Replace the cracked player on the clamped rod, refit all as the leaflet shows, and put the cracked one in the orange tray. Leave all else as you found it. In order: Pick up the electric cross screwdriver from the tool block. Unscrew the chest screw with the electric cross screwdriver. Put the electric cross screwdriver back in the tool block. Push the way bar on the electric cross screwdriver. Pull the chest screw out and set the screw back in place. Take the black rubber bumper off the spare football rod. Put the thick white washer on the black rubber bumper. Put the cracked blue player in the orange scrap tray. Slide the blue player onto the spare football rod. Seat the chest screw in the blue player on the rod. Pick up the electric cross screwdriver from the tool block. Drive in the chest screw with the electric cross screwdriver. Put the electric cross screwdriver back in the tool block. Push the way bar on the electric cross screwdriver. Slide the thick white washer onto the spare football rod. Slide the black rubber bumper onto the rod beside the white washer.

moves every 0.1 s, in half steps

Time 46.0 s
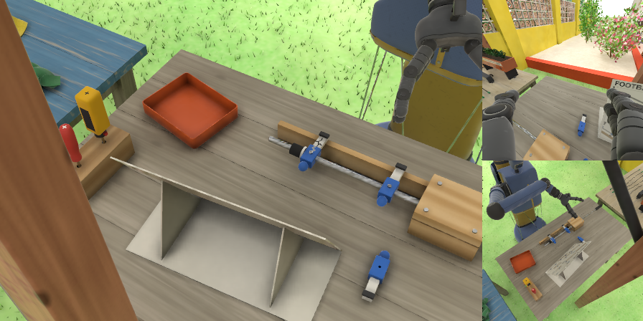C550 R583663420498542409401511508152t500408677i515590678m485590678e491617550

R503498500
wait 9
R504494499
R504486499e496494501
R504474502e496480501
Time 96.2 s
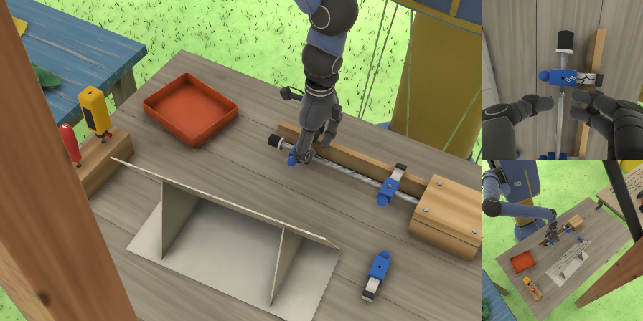C550 R532735462500600500553500585024t500476659i515522660m485522660e483596544

R483462513
R467466523
R459470526
R465476524e485484534
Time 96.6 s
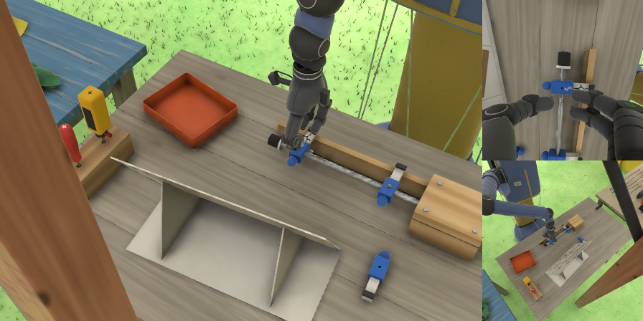C550 R525728466501600500553500585024t500476659i515522660m485522660e480592552

R478484517
hold
R501496502
hold
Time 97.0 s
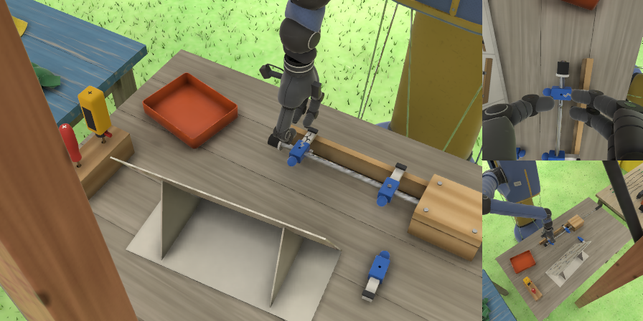C550 R522726468501600500552500585024t500476659i515522660m485522660e479589555

hold
Rt500498503i500503503m500503503
Rt500488511i500517512m500517513
Rt500460520i500542519m500542520
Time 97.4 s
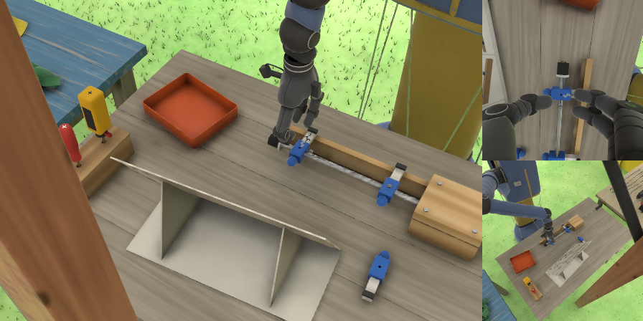C550 R522726468501600500553500585043t500468667i515533669m485533669e479589555

Rt500444516i500555515m500555515
Rt500453506i500548504m500548504
Rt500474498i500527498
Rt500487496i500512497m500512497
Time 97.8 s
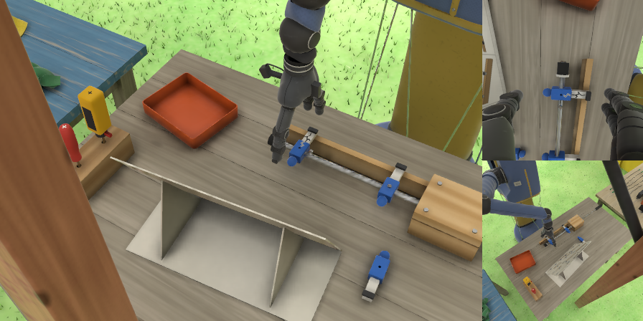C550 R522726468501600500553500585152t500413678i515588679m485587679e479589555

Rt500493498
hold
Ri500501500m500501500
R500498500499506498500t500508500i500493500m500493500
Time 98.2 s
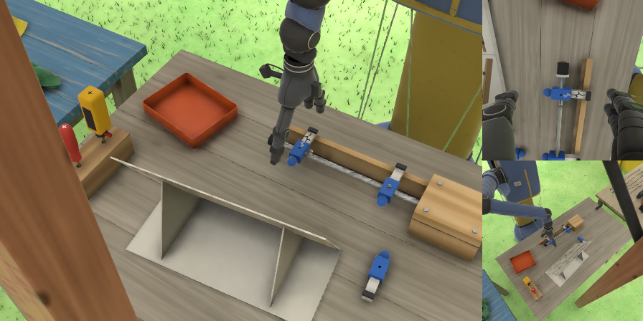C550 R522726468501600500553500585152t500408677i515590678m485590678e479589555

R497498502496518495500t500512500i500487500m500487500
R493498508494532489500t500511500i500488500m500488500
R490496510492544483500t500509500i500489500m500489500
R487496510493550480500t500507500i500489500m500489500
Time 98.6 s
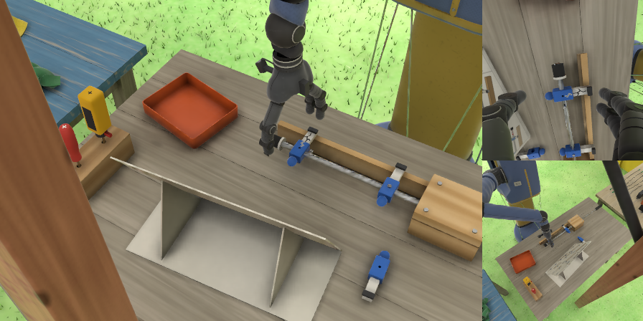C550 R520726470509599494574497567128t500423677i515574678m485574678e472595564

R487498510496552478500t500506500i500489500m500489500e454546565
R489498508499552476500t500506500i500489500m500489500e459546564
R489500508501552474500t500507500i500489500m500489500e458552567
R487498510501552474500t500508499i500488500m500489500e461554568
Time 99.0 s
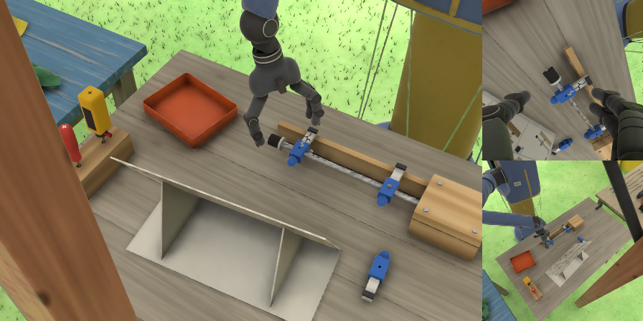C550 R517726471524596487593482532106t500431677i515560678m485560678e462605578

R486498511502552473500t500508499i500488500m500488500
R486498511504552472500t500508500i500488500m500488500
R487500510505550471500t500509500i500488500m500488500
R489498508505548471500t500510500i500488500m500488500e476552564
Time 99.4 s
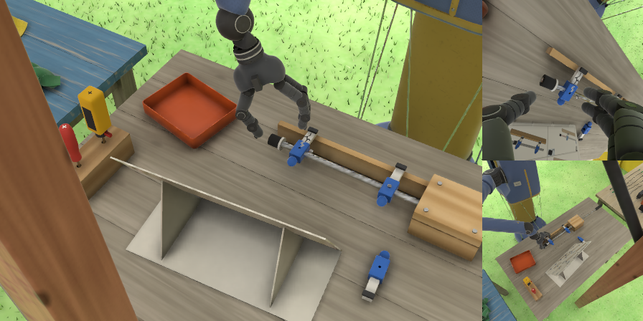C550 R513726473537590478592461493081t500442677i515545678m485545678e455617592

R487498510508548471500t500510500i500488500m500488500
R487498510511548469500t500509500i500488500m500488500
R487500510512546466500t500512500i500490500m500490500
R487500510513544465500t500512500i500494500m500494500
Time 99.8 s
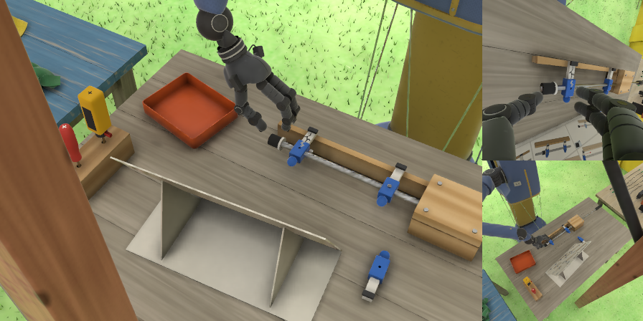C550 R510726475549582471571443458054t500455677i515532678m485532678e451627605

R487500510516544465500t500512500i500497500m500496500e490548550
R487500510518542464500t500512500e494544545
R488502511519540463500t500502499i500497499m500497499
R489504508519538463500t500502500i500499500m500500499
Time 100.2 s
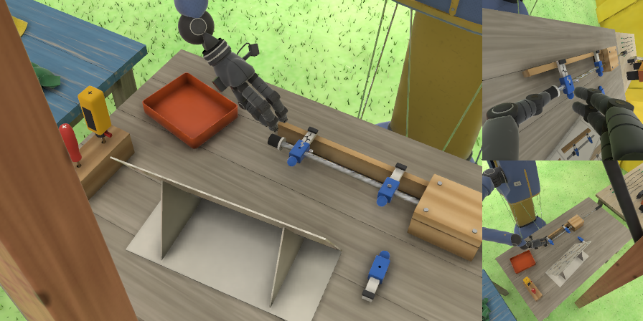C550 R507727477560572465536437431041t500465676i515529678m485529678e449637615

R489504508521538461500t500503500i500498500m500499500
R489504508522536460500t500507499i500496499m500497499
R489506508522534460500t500501500i500501500m500501501
R489508508524534459500t500501500e502550536
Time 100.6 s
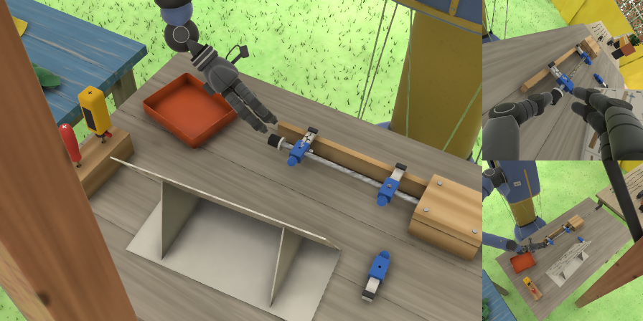C550 R504728479569560459496447415036t500469676i515528678m485528678e449649623

R490508510524534459500t500499501e504546538
R490508510526532458500m500501500
R490508507527528457500
R492512506529526455500
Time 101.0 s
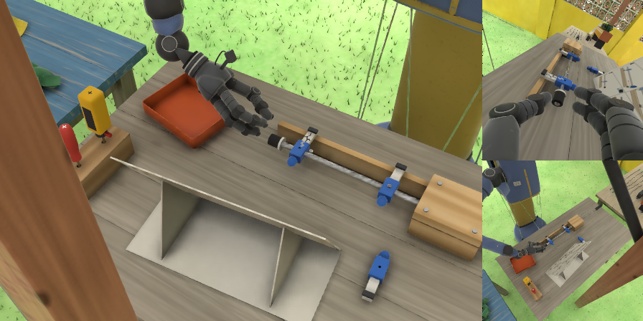C550 R502730480576546454462474411038t500469677i515530678m485530678e449659630

R490510507529524455500
R493514508525518461500
R495522506520514470500
R498528504513510480500e505530506
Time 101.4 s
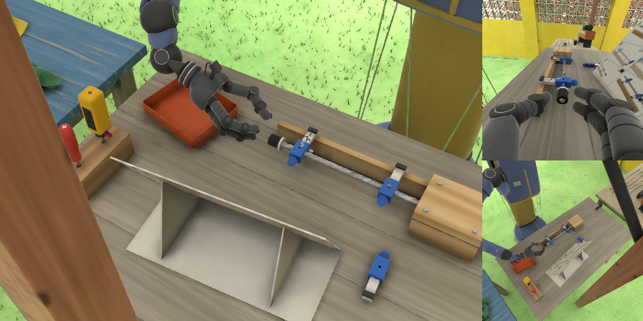C550 R500734482580534451447502415038t500469677i515530678m485530678e451669634

R501528502506504491500e502520496
R503522500e502514493
R504514499e502508496
R503508500e500504497
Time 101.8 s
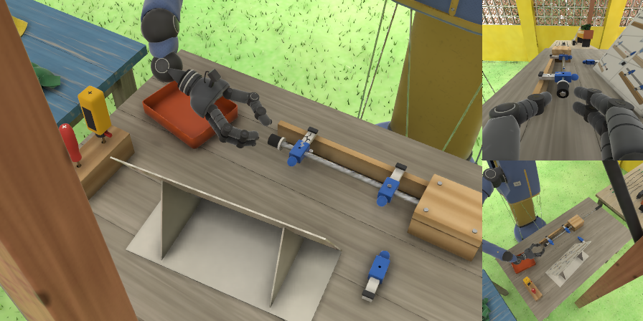C550 R500739482581533451446505416038t500469677i515530678m485530678e451672633

Re500504497
hold
hold
hold
R514504495
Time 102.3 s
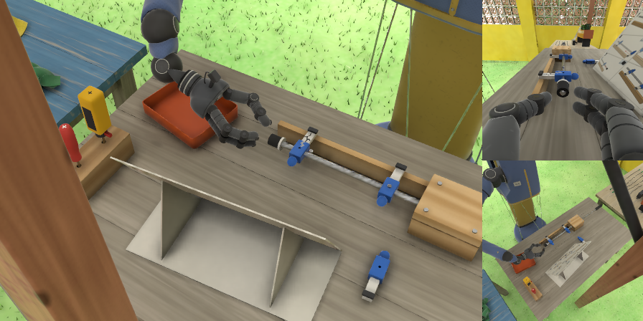C550 R500740482581533451446505416038t500469677i515530678m485530678e451672633

R524512489499502498500
R529512485
R527508487
R524502489
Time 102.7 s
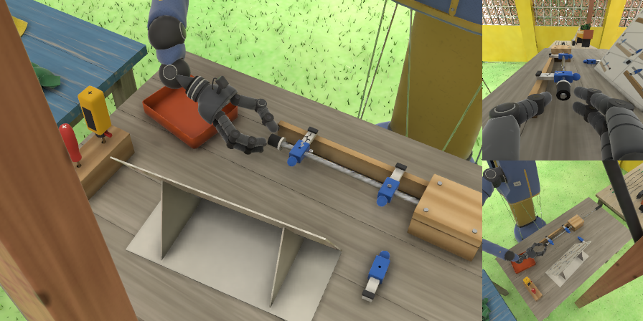C550 R505742479580532450446505416038t500469677i515530678m485530678e452676631

R520500490
R514498492e500498493
R509498496
hold
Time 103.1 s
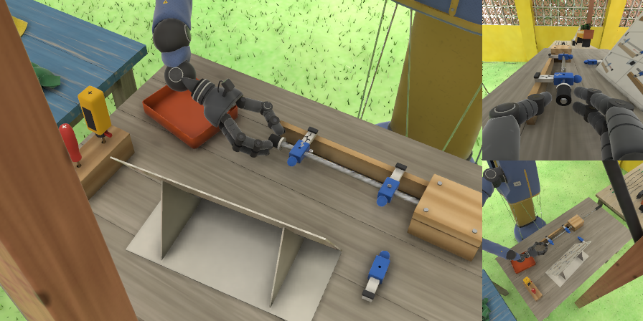C550 R508743477580532450446505416038t500469677i515530678m485530678e452676630

hold
R503498500
hold
Rt500505500i500496500m500495500
R503498500t500506500i500495500
R503498500501498502500t500506500m500495500
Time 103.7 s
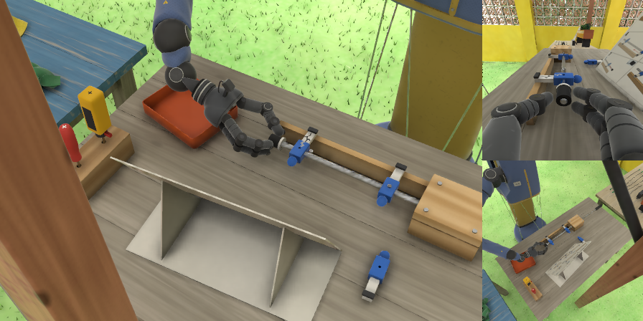C550 R508743477580532450446505416031t500473677i515527678m485526678e452676630

Rt500506500i500495500m500495500
R503498500t500506500i500495500m500495500
Rt500506500i500495500m500495500
Rt500501500i500499500m500495500
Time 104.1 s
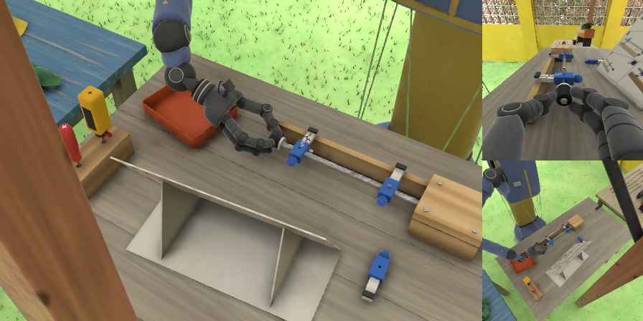C550 R508743478581533451447505416020t500479677i515522678m485521678e452675629

Rt500500499m500495500
Rt500503499i500498500m500499500
Rt500507498i500496499m500498499
Rt500510497i500494498m500497498
